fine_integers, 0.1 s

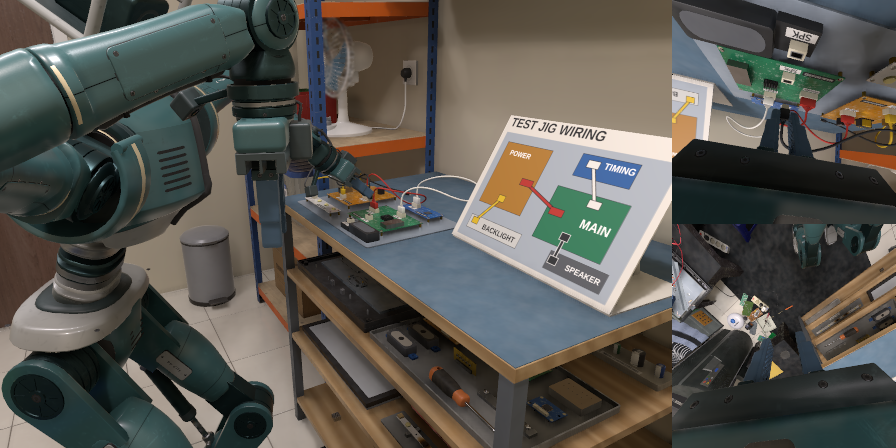R 315 -323 243, 0 0 -100, 0 100 0, 33. L 452 357 87, 67 31 -67, -43 90 -1, 13. Base. Camera 385 -826 424, -1 94 -33, 100 -1 -4
31459,-32346,24345,-8,-31373,46,3281,45194,35735,8748,-5107,22591,2165,1268,0,0,0

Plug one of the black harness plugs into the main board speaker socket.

31446,-32318,24354,-7,-31372,36,3281,45055,35629,8337,-5061,22676,2248,0,2,31,-3
